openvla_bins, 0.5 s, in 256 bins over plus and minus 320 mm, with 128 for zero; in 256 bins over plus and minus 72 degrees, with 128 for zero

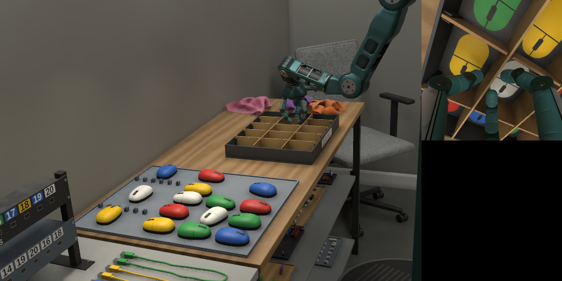R 341 -86 2184, 8 94 34, -41 34 -85, 28, tips 0 -23 153, 20 12 153, -19 11 152. Base. Camera 701, -7 -94 -32

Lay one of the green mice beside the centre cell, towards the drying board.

127 117 124 128 128 128 48 128 128 128 128 128 128 128 128 128 128 128 128
